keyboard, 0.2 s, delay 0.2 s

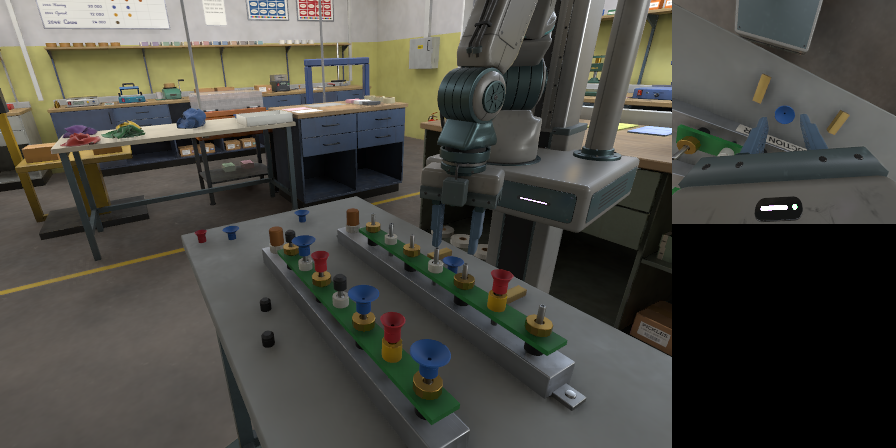R 181 269 535, -1 100 0, 85 1 -52, 46. Base. Camera 326, -1 40 92, 100 4 0

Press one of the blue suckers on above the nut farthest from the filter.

> f15
